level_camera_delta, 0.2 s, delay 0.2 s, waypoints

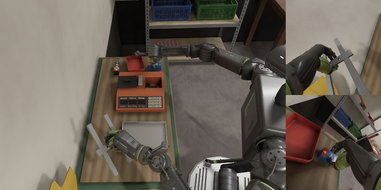R 51 958 1127, 7 100 7, 10 -8 99, 31, tips 15 24 124, 24 70 125, 6 70 125, -10 40 61, -21 39 55. L -144 767 430, -75 64 16, 42 65 -63, 19, tips 15 -30 124, 24 -64 125, 6 -64 125, -10 -43 56, -22 -42 51. Base. Camera 1012, -2 75 66, 100 3 0

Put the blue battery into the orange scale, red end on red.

R501488500500500500485t502524493i499488497m499487496r500500497l500500498 L500500500500500499485t501480494i499508498m500509496r500500500l501500501 B500500500
